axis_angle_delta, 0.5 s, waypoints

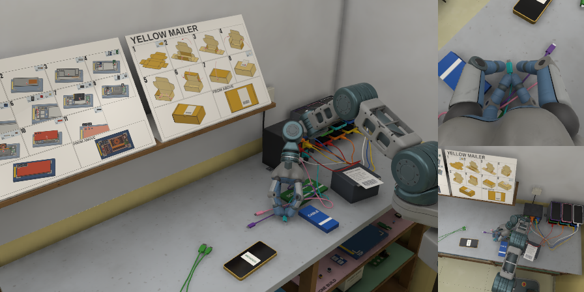R 233 -493 20, 54 40 -75, 0 -88 -47, 18, tips 0 -28 157, 28 0 157, 0 9 157, -10 0 155. Base. Camera 1111 219 854, -57 -67 -47, -76 65 -1

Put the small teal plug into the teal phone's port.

position: 0.2 -0.3 -0.4; gripper: 0.3; thumb: 0.0 0.0 0.0; index: 0.0 0.0 0.0; middle: 0.0 -1.2 -0.9; ring: 1.4 0.0 -0.8
